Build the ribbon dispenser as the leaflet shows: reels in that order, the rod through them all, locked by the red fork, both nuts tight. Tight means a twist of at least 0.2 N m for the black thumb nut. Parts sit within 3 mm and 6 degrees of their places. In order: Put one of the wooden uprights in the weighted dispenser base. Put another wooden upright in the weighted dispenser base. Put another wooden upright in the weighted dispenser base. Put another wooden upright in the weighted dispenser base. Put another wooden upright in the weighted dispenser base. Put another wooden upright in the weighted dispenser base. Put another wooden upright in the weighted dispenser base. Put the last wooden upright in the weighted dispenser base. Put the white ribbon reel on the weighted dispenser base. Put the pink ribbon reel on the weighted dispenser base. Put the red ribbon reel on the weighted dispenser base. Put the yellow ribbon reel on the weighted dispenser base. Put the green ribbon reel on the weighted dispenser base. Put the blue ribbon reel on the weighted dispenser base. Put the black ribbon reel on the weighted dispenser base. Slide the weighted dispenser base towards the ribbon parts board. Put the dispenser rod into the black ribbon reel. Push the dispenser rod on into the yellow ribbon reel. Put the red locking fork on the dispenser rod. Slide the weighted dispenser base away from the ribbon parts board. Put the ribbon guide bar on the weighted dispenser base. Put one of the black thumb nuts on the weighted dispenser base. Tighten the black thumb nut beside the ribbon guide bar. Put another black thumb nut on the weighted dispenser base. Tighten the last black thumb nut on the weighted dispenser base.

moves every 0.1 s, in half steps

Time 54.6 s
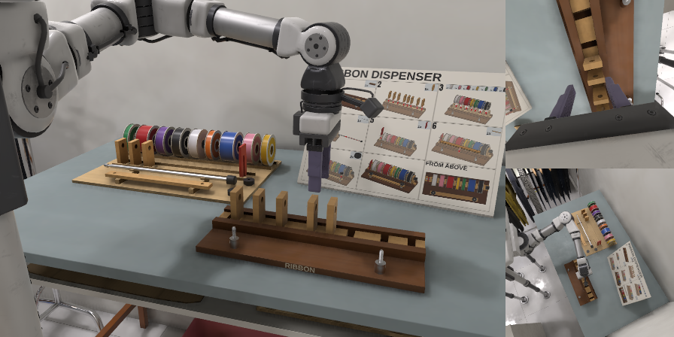C519 R530567425501600501465501406056e446494461

R421498579
R419500580
R419500580500498500500
R418500578
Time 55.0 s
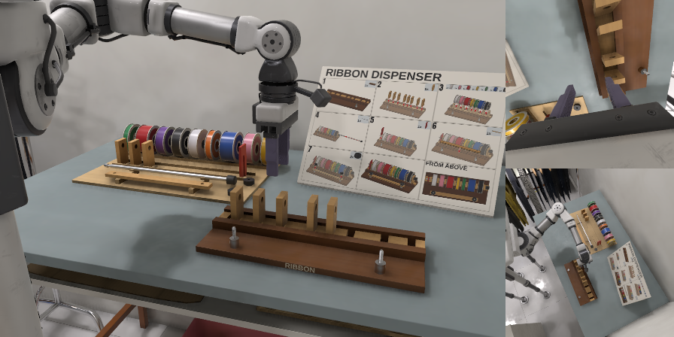C519 R513566442501600501465501406056e423494463

R419500580
R419500580e410512488
R419500580
R419500580
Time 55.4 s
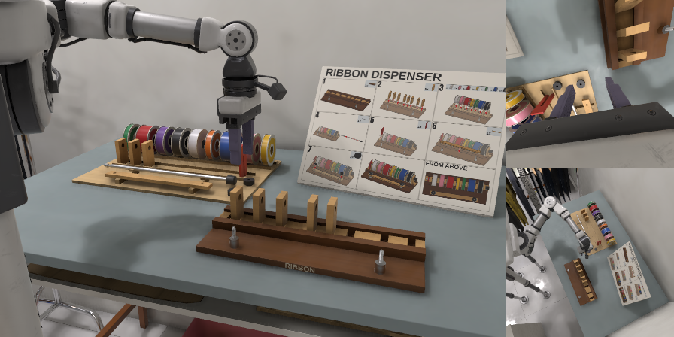C519 R493566461501600501466501406056e403496461

R419500580498500501500
R420500577
R420500577500500500500
R419500580
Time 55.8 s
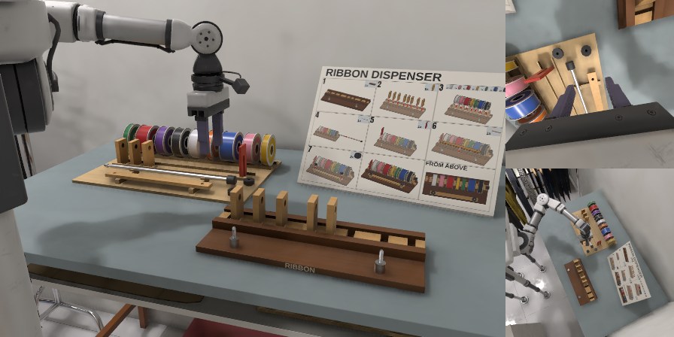C519 R476565478501600500466501406056e389498455

R419500580
R419500580
R421500579
R421500579
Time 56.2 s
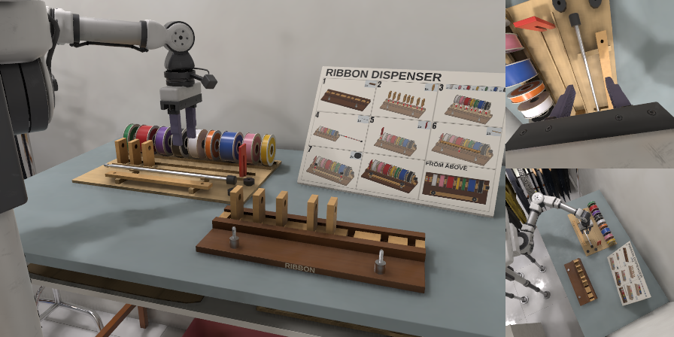C519 R460565493502600500466501406056e380500451

R419502580
R418502578
R420500577
R423502575
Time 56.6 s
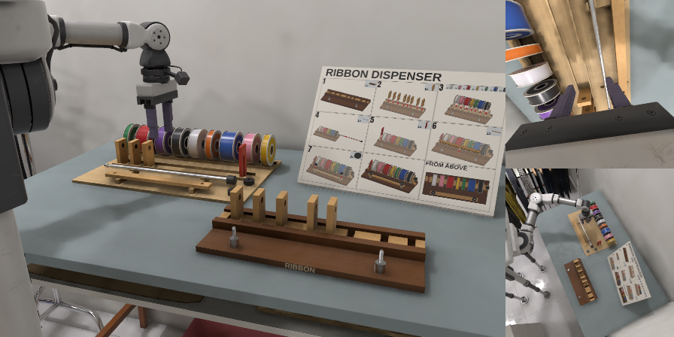C519 R443565510502600501466501406056e376502449

R429504569
R449512551
R476524526
R495526507
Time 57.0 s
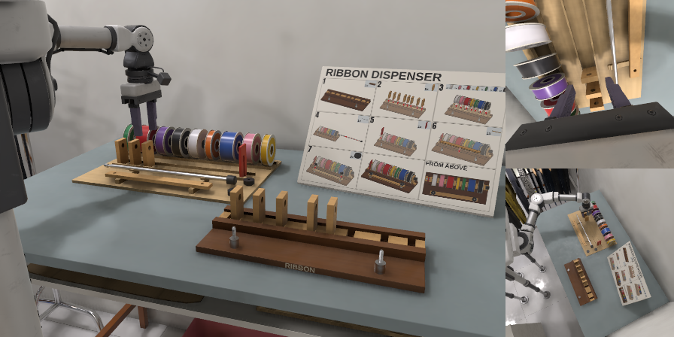C519 R430567523502600501466501406056e377505450

R500518500500500500500
R502508499
R500504500
hold
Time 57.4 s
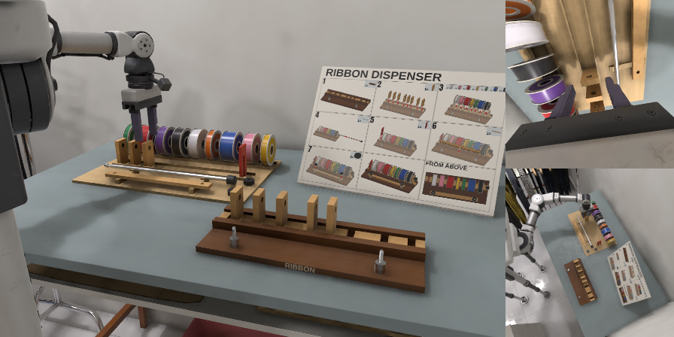C519 R430571523502600501466501406056e377506450

hold
hold
R502514499
R502528499
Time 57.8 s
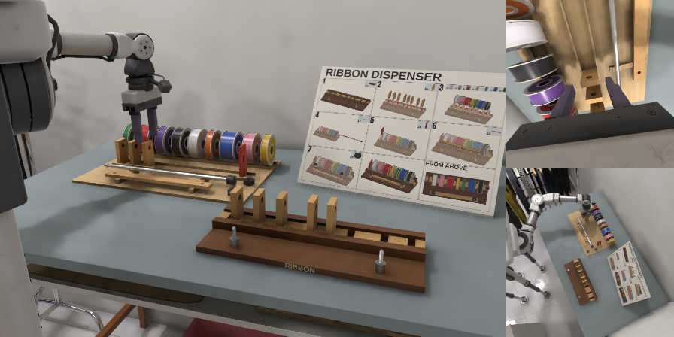C519 R430573523502600501466501406056e377507450

R502540499
R502542499
R501538497
R500530500
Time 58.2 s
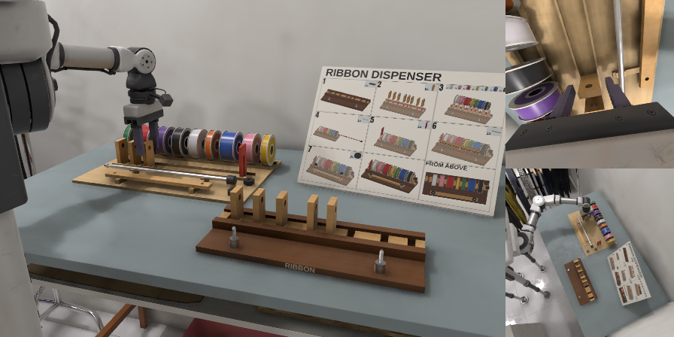C519 R430581523502600501466501406056e377511451

R500518500
hold
hold
R500500500501500502473
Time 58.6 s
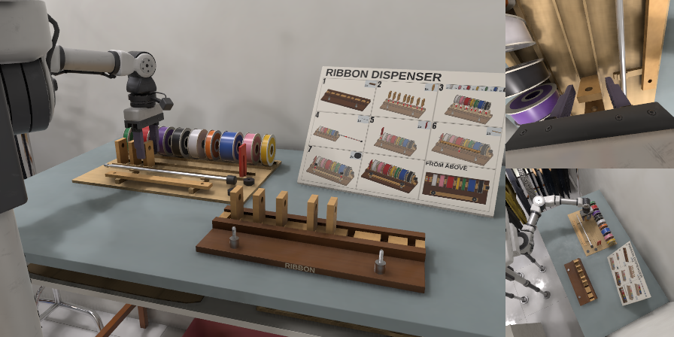C519 R430582523502600501466501406056e377512451

R500500500
hold
hold
hold
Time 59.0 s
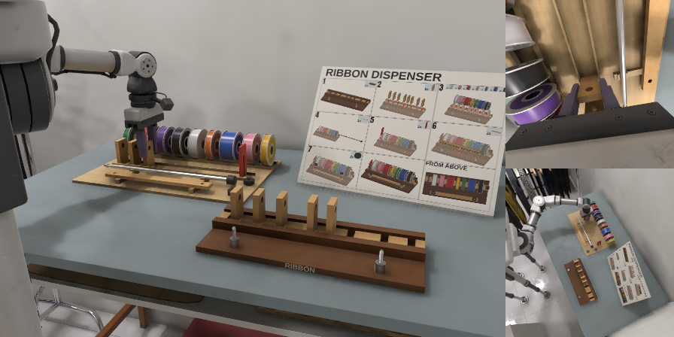C519 R430582523501600501466501406035e377512451

hold
R500496500
R500480500500500500493
R500460500500500500504
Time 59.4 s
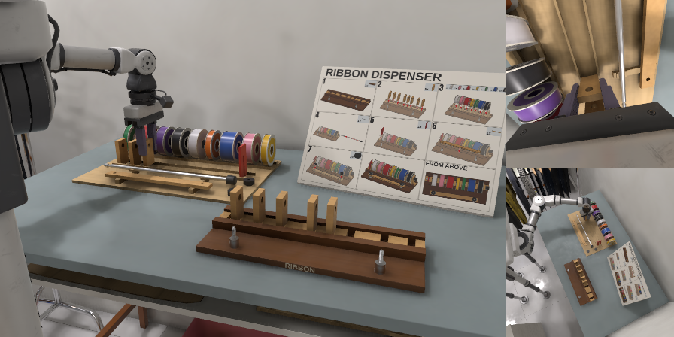C519 R430580523501600501466501406035e377511451

R502432499
R508412493
R525412476
R548428456
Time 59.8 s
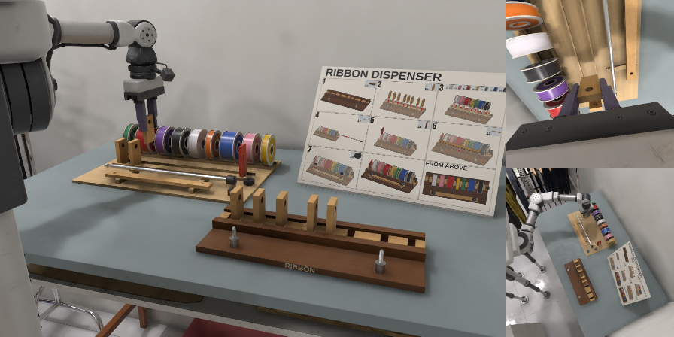C519 R434563519501600501466502406035e377502450

R566458438499500498500
R576484428
R581498425
R583500424
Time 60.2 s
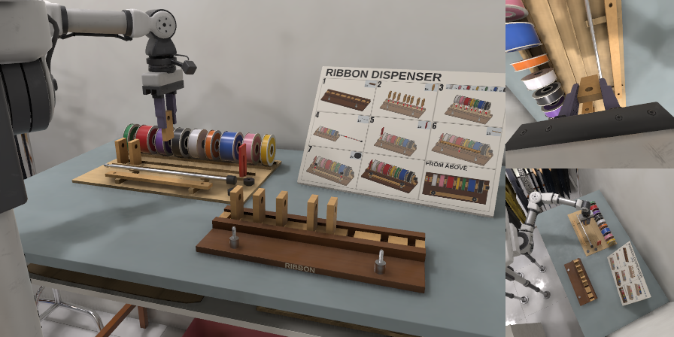C519 R450559504501600501466501406035e378497449

R581500425
R581500425
R581500425
R583498424
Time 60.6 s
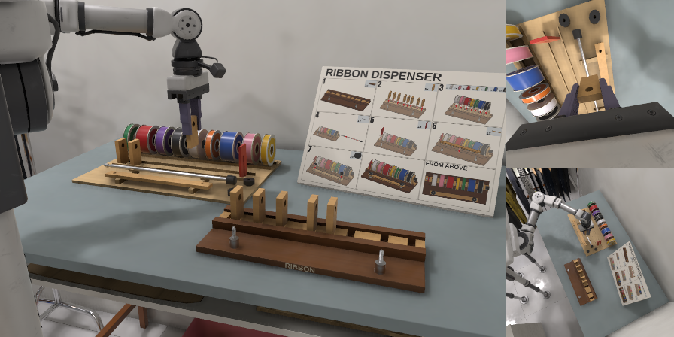C519 R465559489501600501466501406035e383495452

R583498424
R581500425
R581500425
R581500425
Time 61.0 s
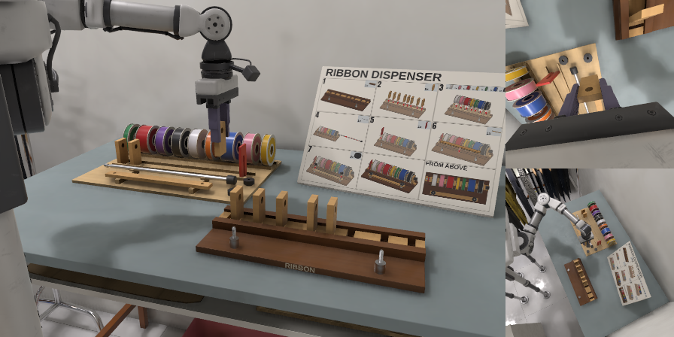C519 R485559471501600500466501406035e395492457

R582500422
R580500423
R581498425
R581498425
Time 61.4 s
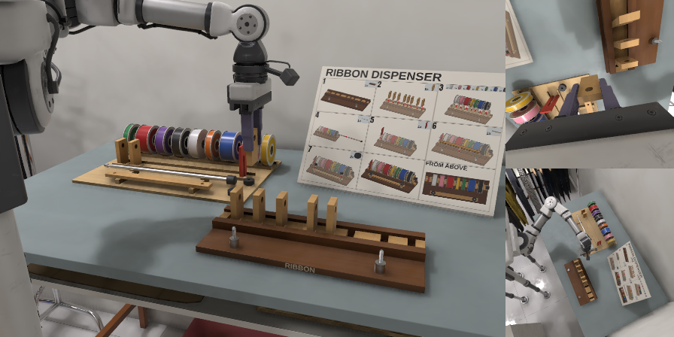C519 R500559457501600500466501406035e411490461

R583500424
R581500425
R581500425
R581500425
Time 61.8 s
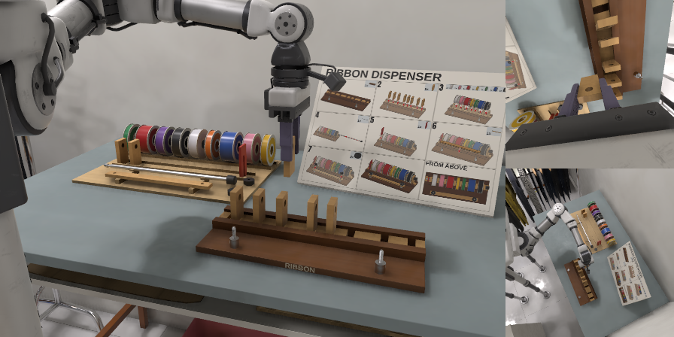C519 R520559438501600500466500406035e431489462

R581500425
R581502425
R578512427
R572526432
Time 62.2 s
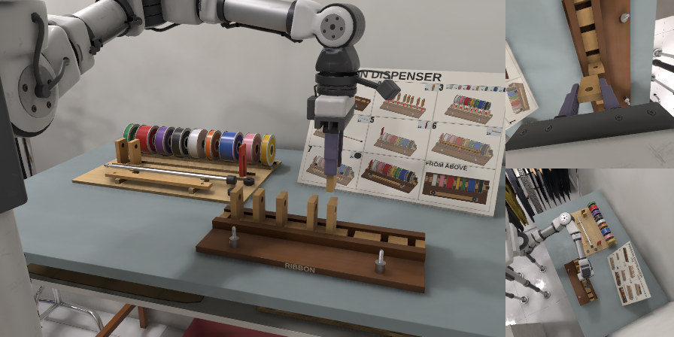C519 R537561422501600500466500406035e453490458

R551548452
R529566471
R512560488
R502544496
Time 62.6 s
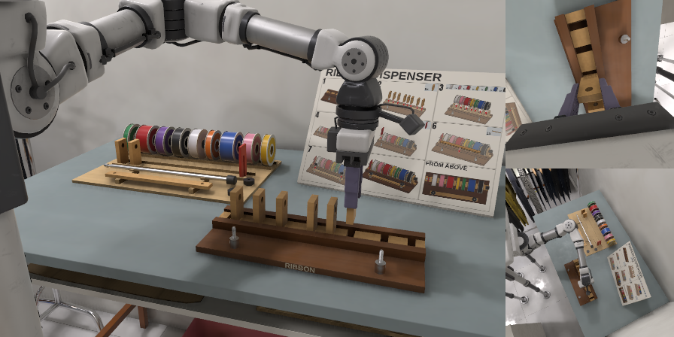C519 R543572417501600499466500406035e464496456

R500524500
R500512500
R500506500
hold
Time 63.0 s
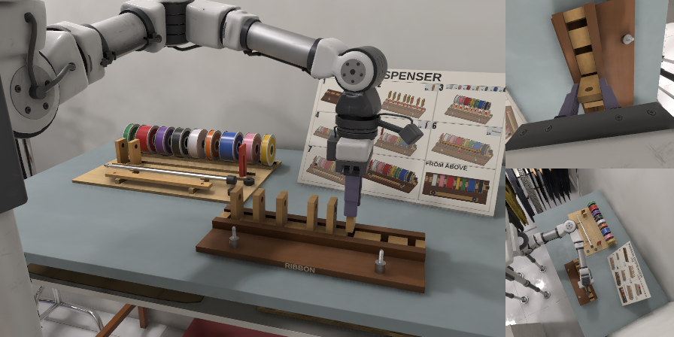C519 R543575417502600499466500406035e464498456

hold
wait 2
R500502500501500502500
R501508502
R503512501501500502500
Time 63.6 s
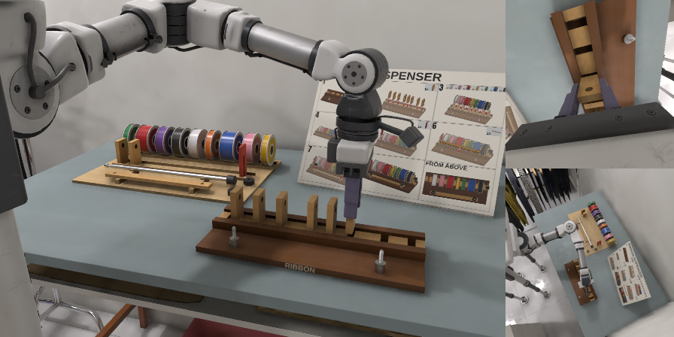C519 R543576417501600500466500406035e465498456

R502512499
R499510498
R499510498
R500512500
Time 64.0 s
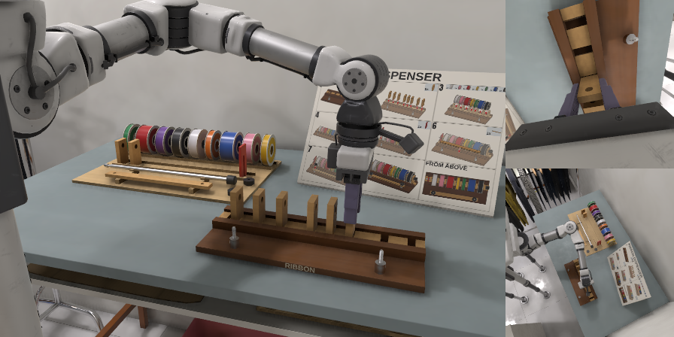C519 R543579417500600500466500406035e465499456

R500512500
R500512500
R500510500
R500508500
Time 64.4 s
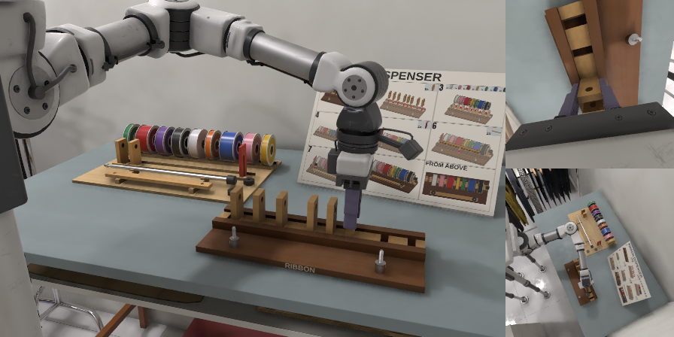C519 R543581417500600500466500406035e466500456

hold
hold
R500502500500500500520
hold
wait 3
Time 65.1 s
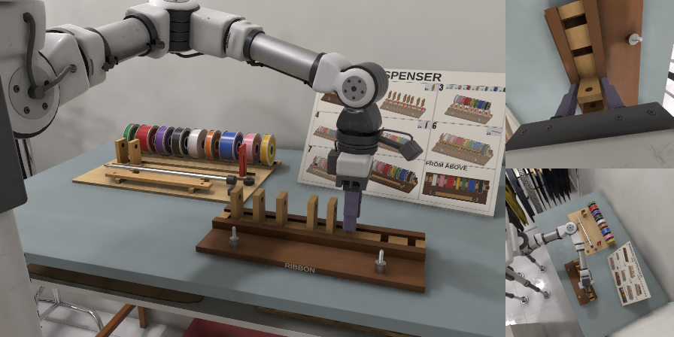C519 R543581417500600500466500406051e466501456

hold
R500490500
R500474500
R494450506
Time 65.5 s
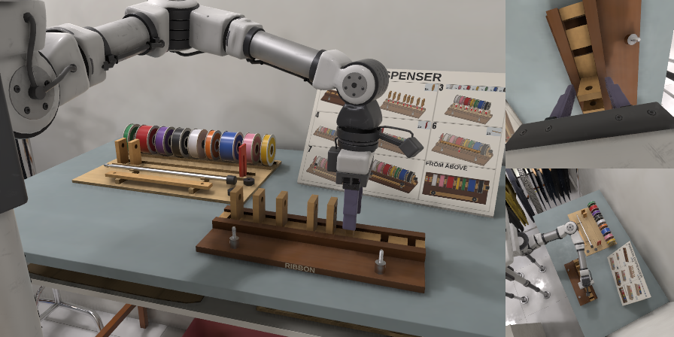C519 R543579417500600500466500406055e465499456

R487426513
R467430531
R443458552
R424484568
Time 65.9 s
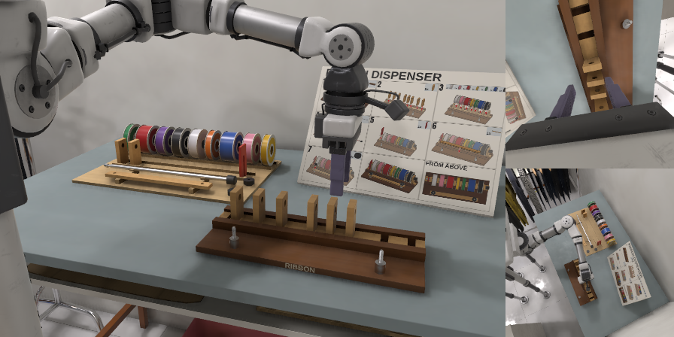C519 R536566423501600500466501406055e455492458

R418496574
R418498574
R420500573
R418500574
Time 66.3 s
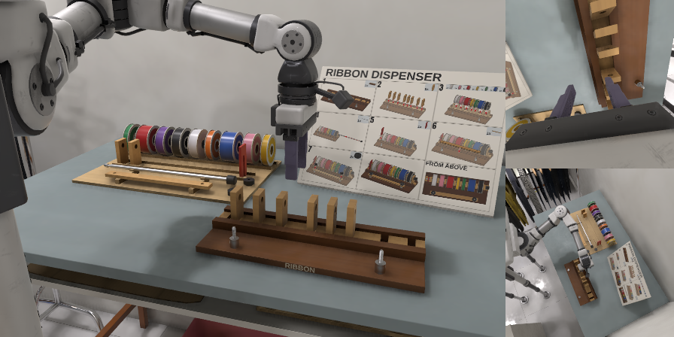C519 R519566439501600500466501406055e433491462

R418500574
R417500572
R419500571
R420500573
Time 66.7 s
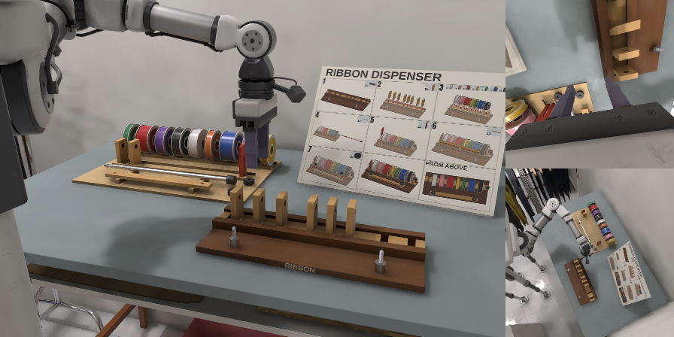C519 R501566454501600501466501406055e413491461

R418500574e414512483
R418500574
R418500574
R418500574500500500500
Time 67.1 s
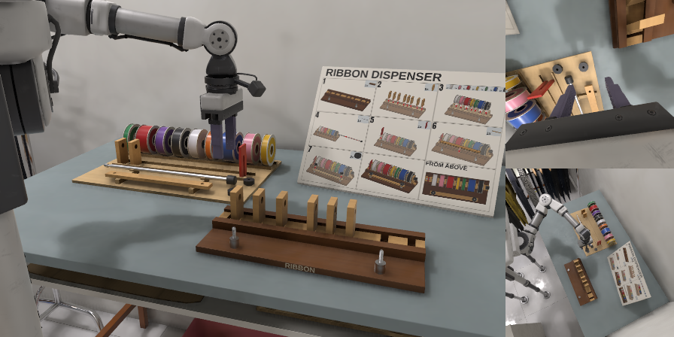C519 R483566470501600501466501406055e395493457

R418502574
R420502573
R420500573
R417500572
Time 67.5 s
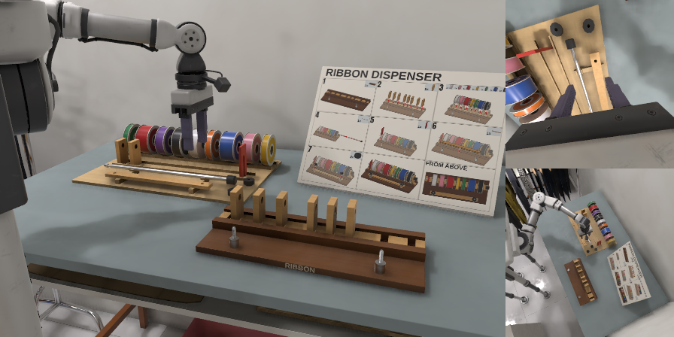C519 R466566486501600501466501406055e383495452

R417500572
R418500574
R420500573
R420500573500498500500
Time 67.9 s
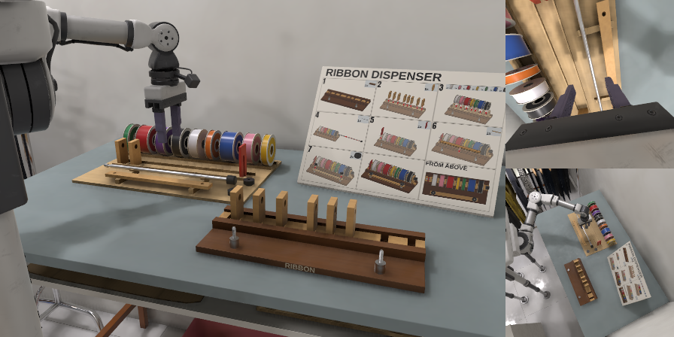C519 R448566502501600501466501406055e376498448

R418500574
R417502572
R419502571
R424502568
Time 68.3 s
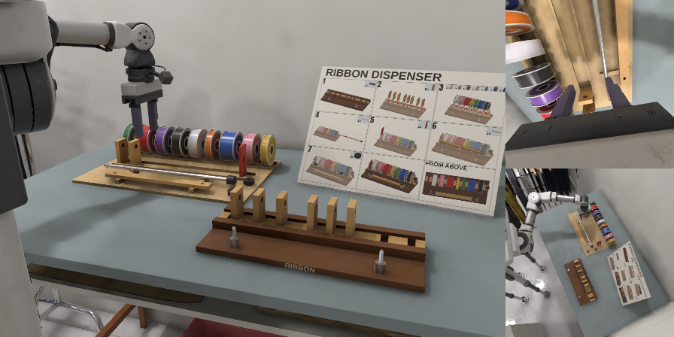C519 R430566517502600501467501406055e374501447

R433506560
R453516542
R479524519
R497522506
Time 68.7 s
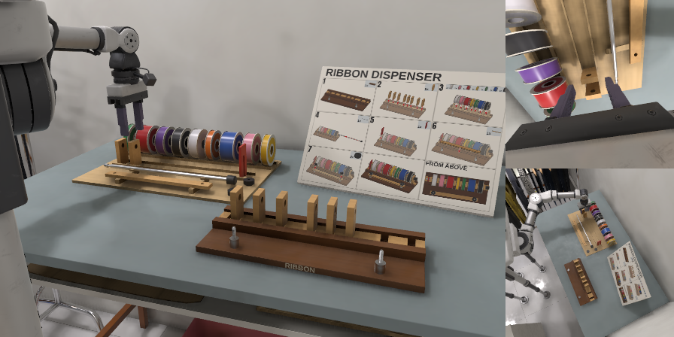C519 R420569526502600501467501406055e375504448

R501516502
R500510500
hold
hold
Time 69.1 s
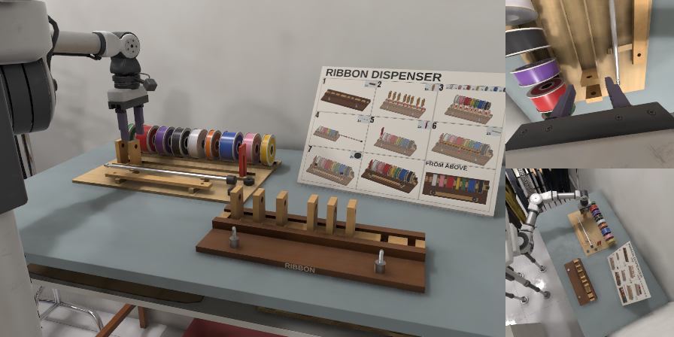C519 R420571526501600501467501406055e375505449

hold
R502514499500502500500
R502528499
R499540498
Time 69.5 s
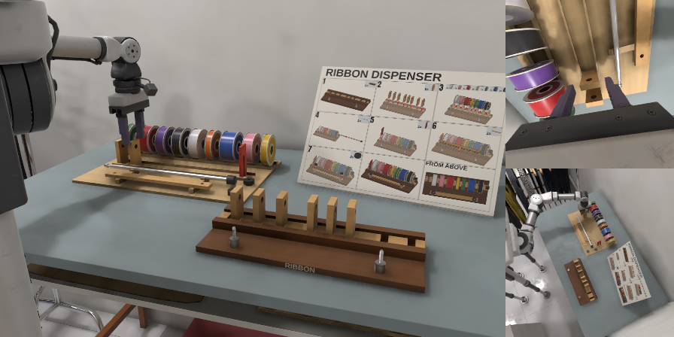C519 R420575526501600501466501406055e375507449

R499542498500502500500
R499540498
R502532499500500500473
R500518500
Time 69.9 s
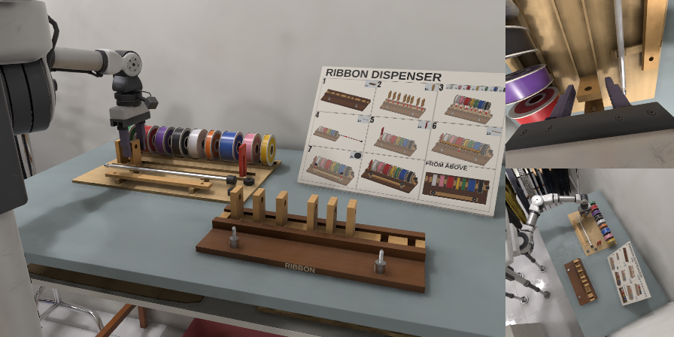C519 R420582526501600501465501406055e374511449

hold
hold
hold
hold
R500496500
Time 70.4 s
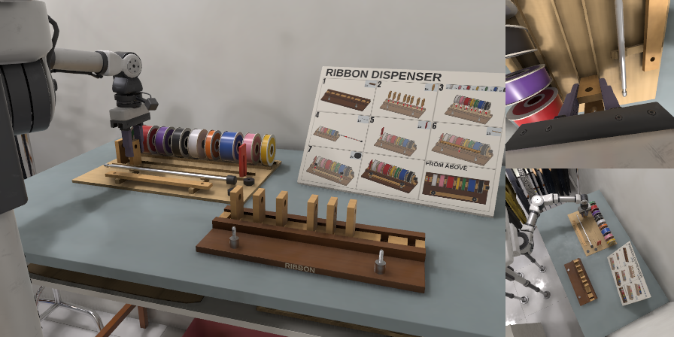C519 R420583526501600501465501406035e374511449

R500482500
R500462500500500500504
R502432499
R509410495
